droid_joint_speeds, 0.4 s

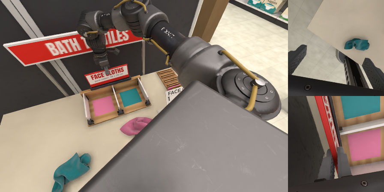R joints 95 20 -116 58 -72 16 63, 651 -279 201, 0 -1 -100, -92 39 0, 8. L joints 150 35 -141 92 -81 45 129, 496 395 526, 0 0 -100, 0 -100 0, 110. Torso joints 861. Base. Head -45 55. Camera 101 -51 725, 41 -41 -82, -71 -71 0

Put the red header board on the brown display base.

[-0.04, -0.01, 0.00, -0.03, 0.03, -0.02, -0.01, 1.00, 0.00, 0.00, 0.00, 0.00, 0.00, 0.00, 0.00, 0.00, 0.000, 0.000, 0.000, 0.000, 0.00, 0.00]
